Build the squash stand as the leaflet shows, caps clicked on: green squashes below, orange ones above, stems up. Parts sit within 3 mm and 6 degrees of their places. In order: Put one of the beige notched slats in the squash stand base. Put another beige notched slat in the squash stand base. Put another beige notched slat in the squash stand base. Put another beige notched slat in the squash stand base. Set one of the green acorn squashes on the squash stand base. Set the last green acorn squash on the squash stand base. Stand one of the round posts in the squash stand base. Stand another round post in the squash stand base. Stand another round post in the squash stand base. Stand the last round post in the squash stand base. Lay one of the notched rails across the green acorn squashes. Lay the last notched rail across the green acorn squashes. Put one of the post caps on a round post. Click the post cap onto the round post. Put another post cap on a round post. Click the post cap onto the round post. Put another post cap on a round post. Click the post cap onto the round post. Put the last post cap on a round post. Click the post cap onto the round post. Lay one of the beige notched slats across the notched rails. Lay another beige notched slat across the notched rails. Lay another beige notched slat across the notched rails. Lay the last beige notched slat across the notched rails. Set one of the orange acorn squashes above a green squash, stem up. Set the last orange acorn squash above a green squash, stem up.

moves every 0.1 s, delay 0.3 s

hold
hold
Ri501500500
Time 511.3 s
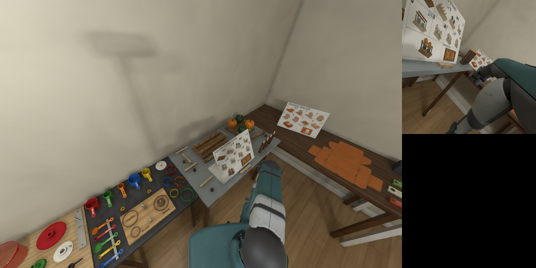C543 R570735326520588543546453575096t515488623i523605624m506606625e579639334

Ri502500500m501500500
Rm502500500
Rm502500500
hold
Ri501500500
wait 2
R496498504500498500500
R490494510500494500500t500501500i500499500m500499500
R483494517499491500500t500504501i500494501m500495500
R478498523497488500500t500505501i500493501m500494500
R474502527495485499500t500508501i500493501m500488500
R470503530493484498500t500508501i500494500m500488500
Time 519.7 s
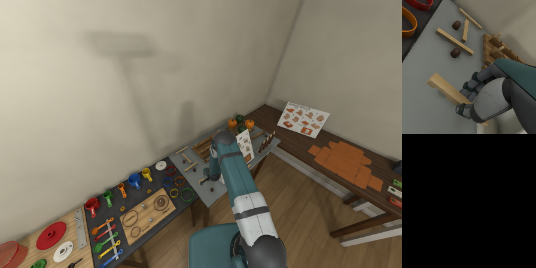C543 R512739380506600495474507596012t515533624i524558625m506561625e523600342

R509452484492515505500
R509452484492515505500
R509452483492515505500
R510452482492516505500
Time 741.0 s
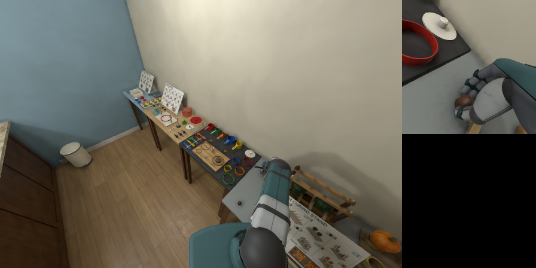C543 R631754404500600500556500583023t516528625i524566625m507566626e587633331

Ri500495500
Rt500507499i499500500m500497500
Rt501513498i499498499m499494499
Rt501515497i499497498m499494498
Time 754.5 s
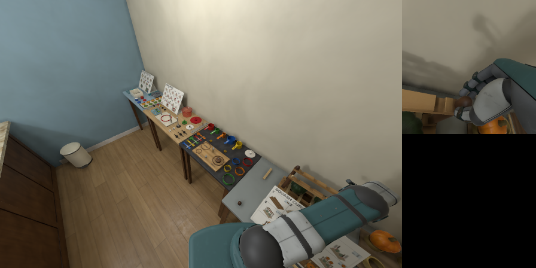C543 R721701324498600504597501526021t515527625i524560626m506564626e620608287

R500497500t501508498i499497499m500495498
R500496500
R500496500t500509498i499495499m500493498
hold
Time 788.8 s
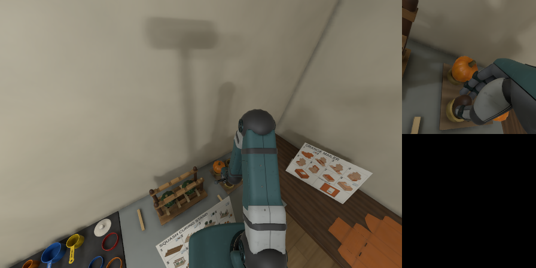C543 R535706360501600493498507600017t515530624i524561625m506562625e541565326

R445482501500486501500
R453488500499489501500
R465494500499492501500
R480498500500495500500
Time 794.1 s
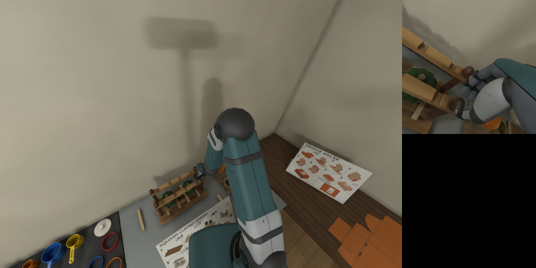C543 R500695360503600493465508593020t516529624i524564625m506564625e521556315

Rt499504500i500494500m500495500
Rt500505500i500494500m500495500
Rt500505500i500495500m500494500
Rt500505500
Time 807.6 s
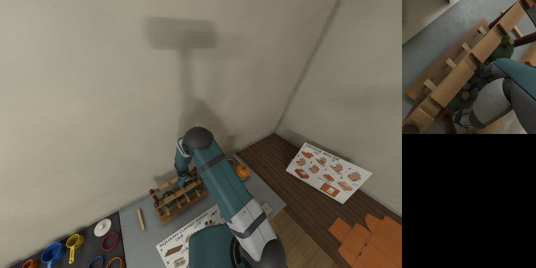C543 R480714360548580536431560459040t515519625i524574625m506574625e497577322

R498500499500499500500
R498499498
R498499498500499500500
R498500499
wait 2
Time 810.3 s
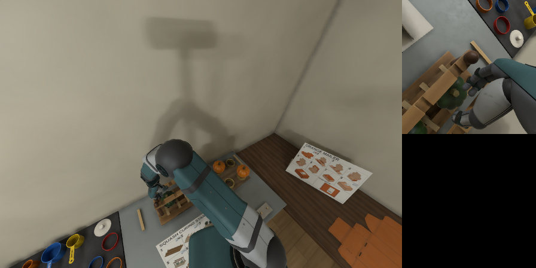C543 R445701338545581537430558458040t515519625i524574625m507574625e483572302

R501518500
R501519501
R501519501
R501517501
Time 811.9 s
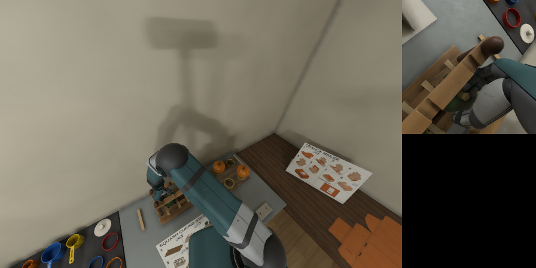C543 R448714340545581537430558458041t515519625i524574625m506574625e480580307

R499499499
R498499499
R497500499
R497500498
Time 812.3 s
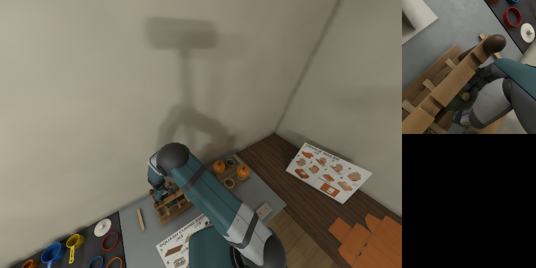C543 R449714340545581537430558458041t515519625i524574625m506575625e480580308

hold
hold
hold
R500492500
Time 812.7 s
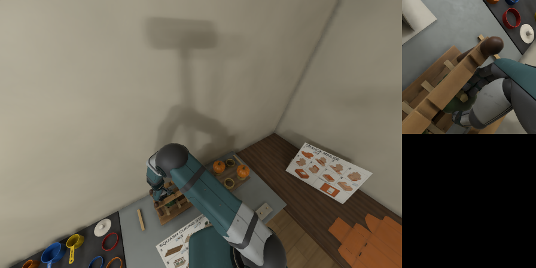C543 R447714340545581537431558458041t515519625i524574625m506574625e480580307

R500483500
R500477500
R501475500
R501474500500500500500
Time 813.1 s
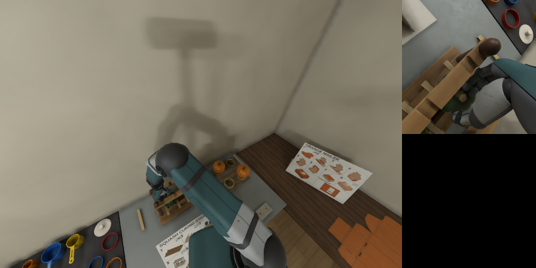C543 R447712340545581537430558458041t515519625i524574625m506574625e480579306

R500471500
R498464499
R496458498500499500500
R490461495500498500500
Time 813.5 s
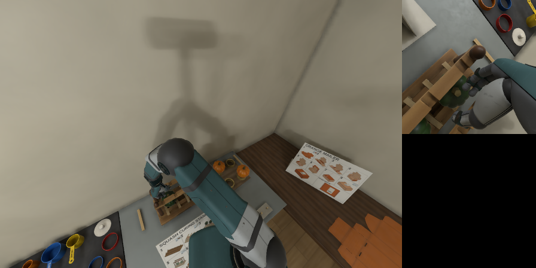C543 R447701340545581537430558458041t515519625i524574625m506574625e484572304

R484471492500498501500t500499500i500501500m500501500
R476489488502503504500
R469505485503508509500m500502500
R465520482504511511500t500499500i500501500
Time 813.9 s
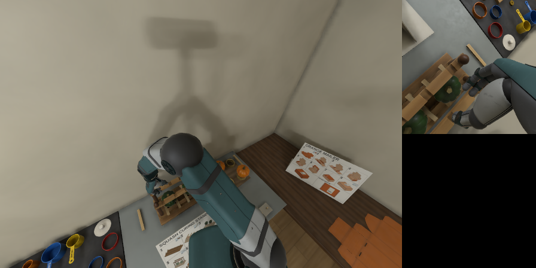C543 R444685338544581539431558457041t515519625i524574625m506574625e488563299

R464530481503512513500t500498500i500501500
R465537482502513514500i500501500
R466540483501512514500i500501500m500501500
R468543483500512514500
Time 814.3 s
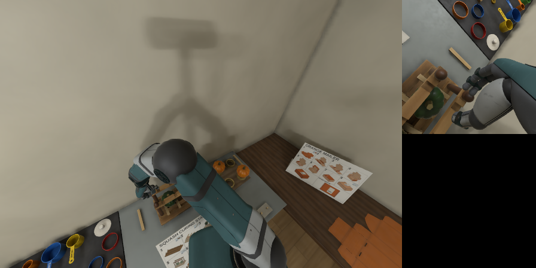C543 R431689332538585537420550468043t515518625i524576625m506576625e485563295

R470544483500511514500
R471546484499511514500
R473547485498511514500
R474548486497512515500
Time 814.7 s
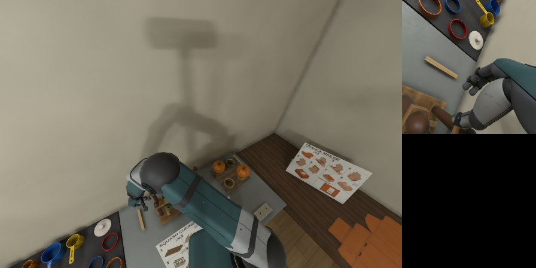C543 R417706325528590532407534484046t515517625i524577625m506577626e475574294

R477549487497512515500
R481550488496511514500
R485550490496509513500
R490543494498506509500
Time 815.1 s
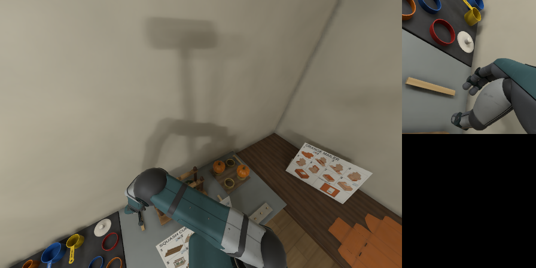C543 R405726320515596526401515500046t515517625i524577625m506577626e466591293

R495532497499502504500
R498516498
R500505498
hold
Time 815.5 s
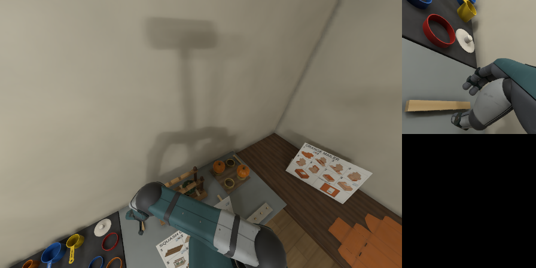C543 R399743317504598520401502510046t515517625i524577625m506577626e461611293

hold
R500508501
R500515501
R500518501
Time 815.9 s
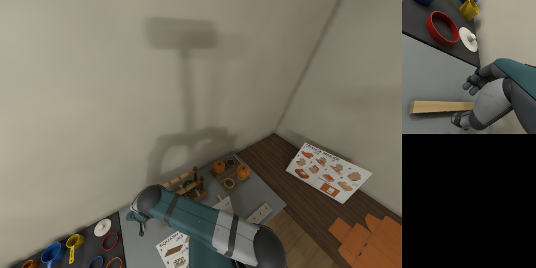C543 R398747316503598520401501511046t515517625i524577625m506577626e460615293

R500516500
R501510500
hold
R500501500
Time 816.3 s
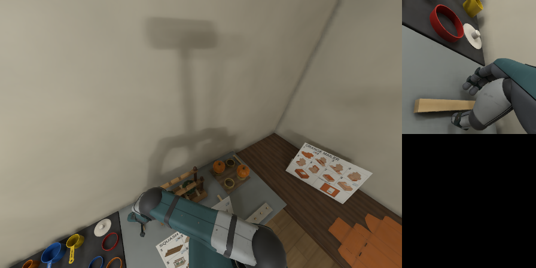C543 R398753316503598520401501511046t515517625i524577625m506577626e461620293

Rt500506500i500495500m500495500
hold
Rt500506500i500495500m500495500
R501500500t500505500i500495500m500495500
Rt500505500i500495500m500495500
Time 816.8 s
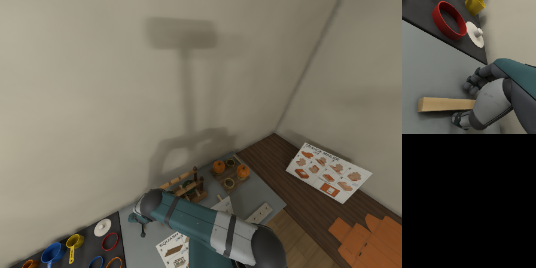C543 R398755316503598520401501511044t515517625i524576625m506576626e460623293

Rt500505500i500495500m500495500
Rt500505500i500494500m501495500
Rt500505500i500494500m501494500
Rt500505500i500494500m500494500
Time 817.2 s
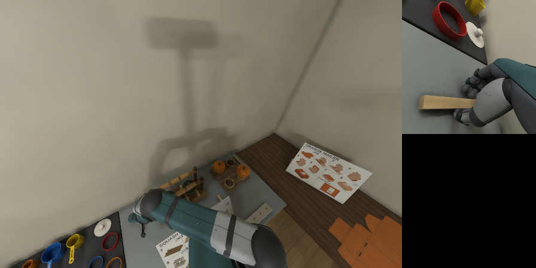C543 R398755316503598520401501511031t515524625i524570625m506569626e460623293

Rt500505500i500494500m500494500
Rt500506500i500494500m500494500
Rt500500499i500494499m500500499
Ri500493499
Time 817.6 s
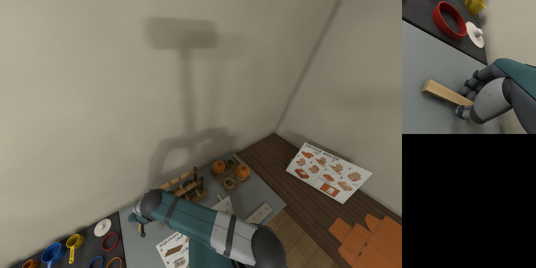C543 R398755316503598520401501511019t515530625i524564626m507563626e460623293

Rt500507498i499498499m500496498
Rt501513497i499498499m500494498
Rt502516496i499497498m499493498
Ri499495498
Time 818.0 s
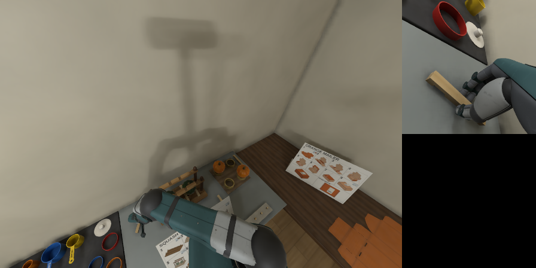C543 R398755316503598520401501511015t515530625i525558626m507561625e460623293

Rt501512497m499493498
hold
hold
hold
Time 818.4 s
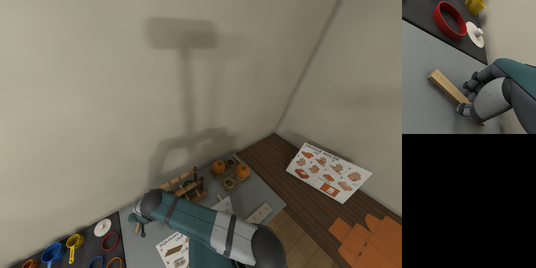C543 R398755316503598520401501511012t515533624i524559625m506560625e460623293

R500494500
R501487500
R501479500498503500500
R502473500495506500500
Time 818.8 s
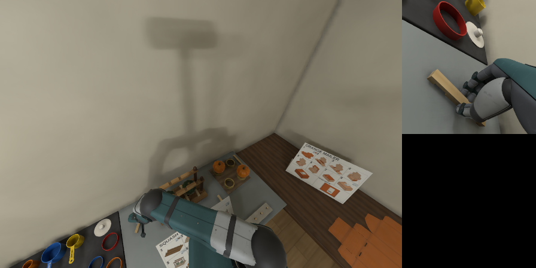C543 R398755316503598520401501511012t515533625i524559625m506560626e460623293

R504471500492510500500
R505472501490514500500
R505473501489515500500
R505474502489515500500
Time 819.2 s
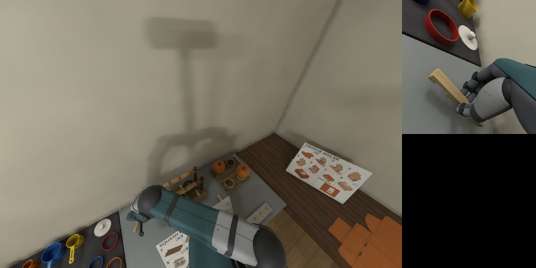C543 R399747316504598517401501515012t515533625i524559625m506560626e461615293

R505474503489516499500
R506474503489516499500
R506473504490516499500
R505472505490515498500
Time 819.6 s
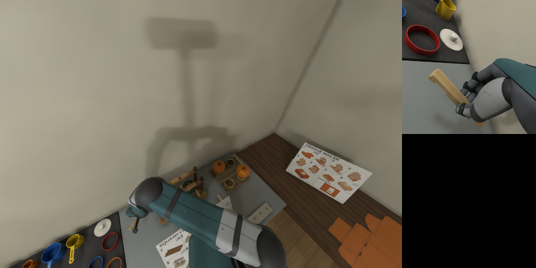C543 R401737315505600503405504532012t515533625i524559625m506560626e463603293

R505471506490516498500
R506472507490516498500
R507472508491516498500m500493497
R507472509491516498500
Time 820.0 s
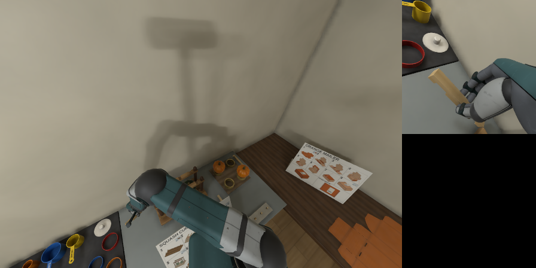C543 R403724316504599485417512554012t515533625i524559625m506560626e466592294

R508473509491517497500
R508473510492517497500
R509474511492517497500
R510475511492517497500
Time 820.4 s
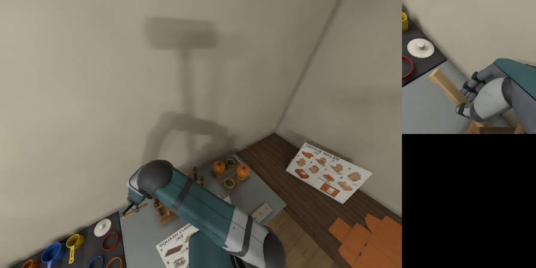C543 R406712319501596471433522570012t515533625i524559625m506560626e471582295

R512476510492517497500
R513477510493516497500
R513479510493516496500
R514481510493517496500
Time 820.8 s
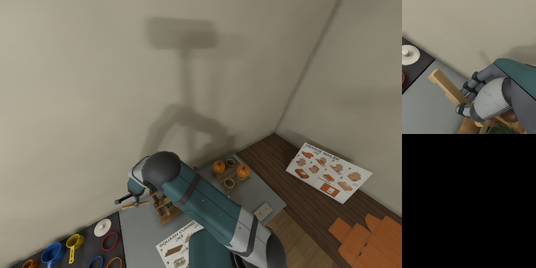C543 R409701323496591460453534582012t515533625i524559625m507560626e476575296

R515483509493517496500
R517485508493517496500i499495499m499492497
R518488508493517495500
R518490508494517495500
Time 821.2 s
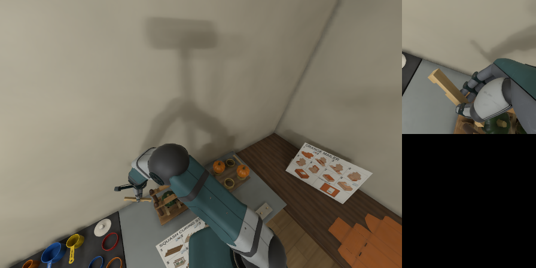C543 R414692326489587452476544586012t515533625i524559625m507560626e481568296

R518493507494517495500
R519495506494517495500
R519497505494517495500
R519500504495517494500
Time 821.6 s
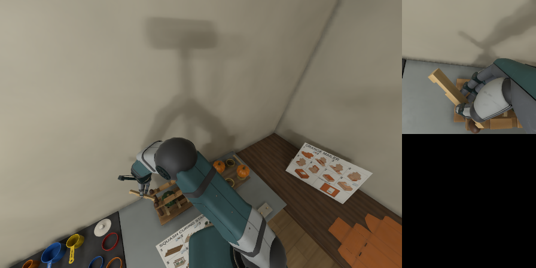C543 R421686329482583448502553585012t515533625i524559626m506559626e486565297

R518504504495517494500
R517506504495517494500
R516509504495517493500
R515511504495517493500
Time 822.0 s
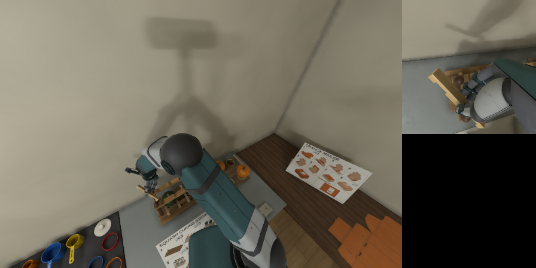C543 R429685331474581447527559576012t515533625i524559626m506559626e489563299

R513513504496517493500
R512514504496517493500
R511516504496516492500
R509517504497515492500
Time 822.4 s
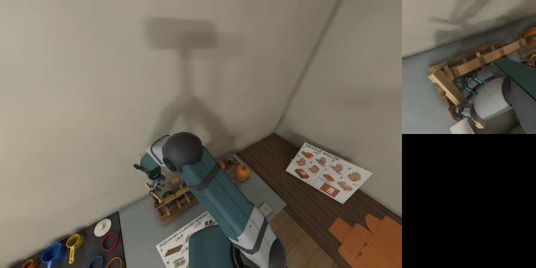C543 R436688333468580448550560562012t515533625i524559626m506559626e489565302

R507518503498513494500
R504516502499509496500
R502510501
R501503501500501499500
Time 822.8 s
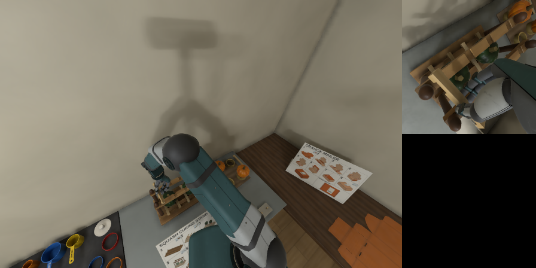C543 R440695335465580452569557544012t515533625i524559626m506559626e487570306

Rt499512497m500493496
hold
R500500499
R500502499500499501500
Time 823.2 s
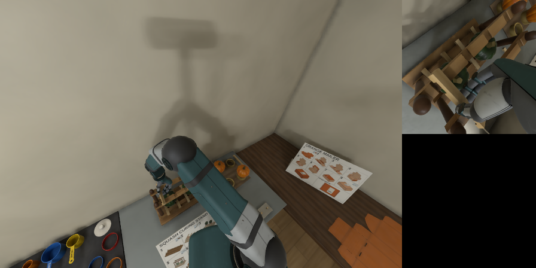C543 R441700336464581454575554538012t515533625i524559626m506559626e485574308

R500503500501497502500
R501504500501497502500
R501504500501497502500
R501503500
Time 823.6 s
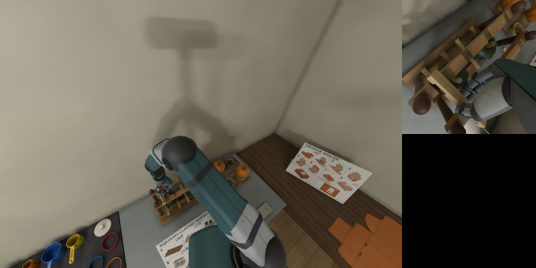C543 R441700336464581454575555538012t515532625i524558626m506559625e485574308

hold
R500502500
R500503500
R500503500
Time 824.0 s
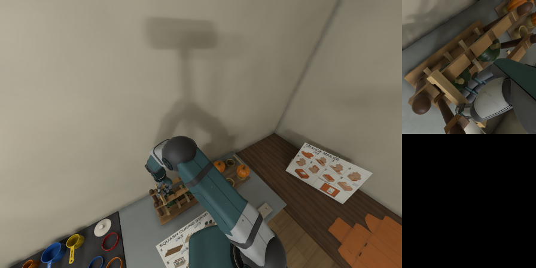C543 R441701336464581453572556542012t515532625i524558626m506559625e485574308

R501501499
R500500500
R499500502
R500501502
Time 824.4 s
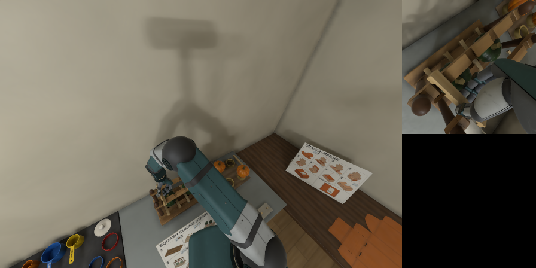C543 R442702336464581453572556542012t515532625i524558626m506559625e485575308

R500501500
R501501499
hold
hold
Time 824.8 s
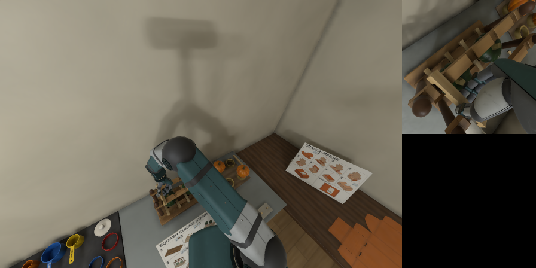C543 R441703336464581453572556542012t515532625i524558626m506559625e485575309

hold
R500501500
R500502500t500509498i499497499m500495498
Rt500503499i500499499m500498499
Rt500499500i500501500m500501500
